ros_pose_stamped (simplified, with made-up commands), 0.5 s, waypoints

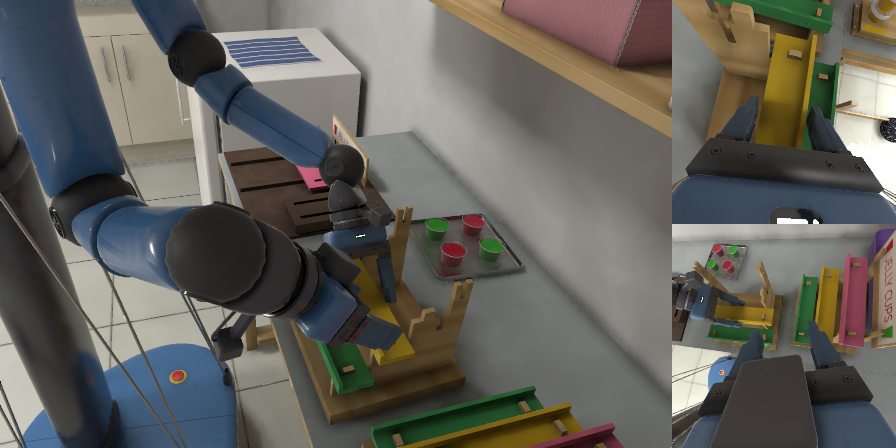R 423 -468 319, 66 29 -70, 41 -91 0, 64. L 490 -261 125, 12 -62 -78, -98 -18 -1, 69. Base. Camera 300 -854 738, 17 78 -60, 98 -18 5
right_pose: {position: {x: 0.4232, y: -0.4681, z: 0.3191}, orientation: {x: -0.901, y: -0.191, z: -0.381, w: 0.081}}
right_gripper: {position: 0.0644}
left_pose: {position: {x: 0.4900, y: -0.2611, z: 0.1248}, orientation: {x: 0.722, y: -0.606, z: 0.260, w: 0.210}}
left_gripper: {position: 0.0688}
base: {forward: 0.0000, left: 0.0000, turn_left: 0.000}

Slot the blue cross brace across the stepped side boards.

right_pose: {position: {x: 0.4228, y: -0.4678, z: 0.3193}, orientation: {x: -0.901, y: -0.191, z: -0.381, w: 0.081}}
left_pose: {position: {x: 0.4876, y: -0.1890, z: 0.2011}, orientation: {x: 0.725, y: -0.606, z: 0.256, w: 0.206}}
